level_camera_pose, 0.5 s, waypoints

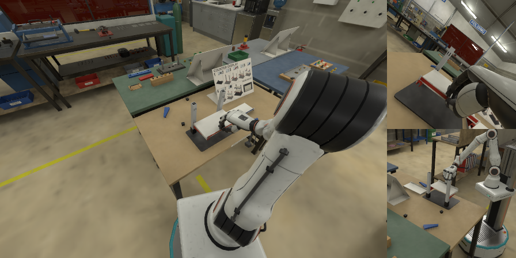R 185 622 540, -26 91 33, -59 -42 69, 0, tips 24 61 174, 33 79 177, 9 77 176, -14 61 80, -31 59 72. Base. Head -11 49. Camera 756, 0 76 65, 100 0 0
R546656385474591533441458569000t500500500i500500500m500500500r500500500l500500500 B500500500 E500500

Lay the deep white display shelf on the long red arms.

R547655386472590533439457566000t499525489i497484493m498484491l501500500
